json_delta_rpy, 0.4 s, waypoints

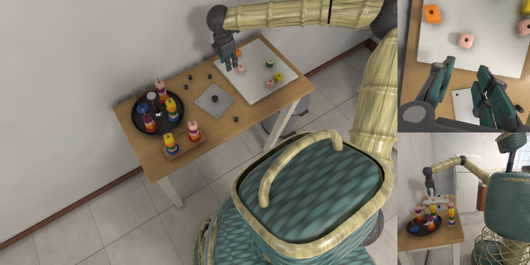R 736 -66 117, 5 -21 -98, -97 -26 0, 40. Base. Camera 50 148 905, 44 -3 -90, -19 -98 -6

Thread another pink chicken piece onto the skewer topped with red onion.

{"arm": {"position": {"x": 22.2, "y": -47.9, "z": -42.5}, "rotation": {"roll": -0.1, "pitch": -0.1, "yaw": 0.9}}}
